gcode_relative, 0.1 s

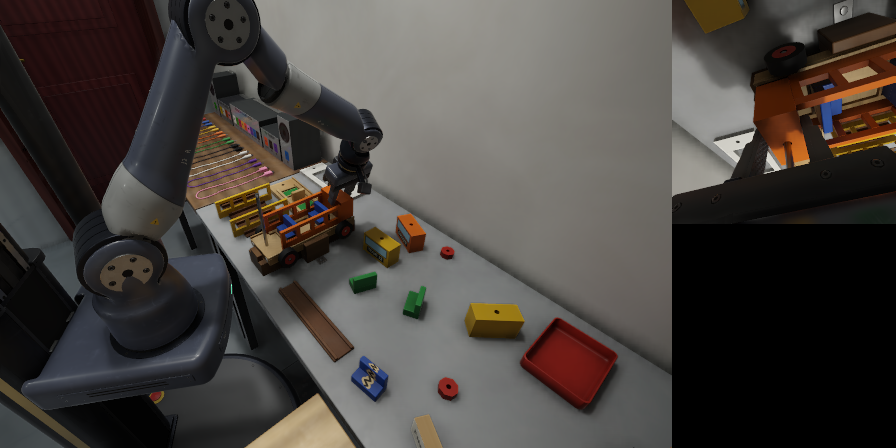R 455 289 118, -17 34 -93, -89 -46 -1, 39. Base. Camera 337 -426 594, 12 78 -62, 99 -16 -2

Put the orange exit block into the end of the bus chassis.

G91 G1 X0.0 Y-0.1 Z-1.6 A-0.3 B-0.1 C0.0 S29.8
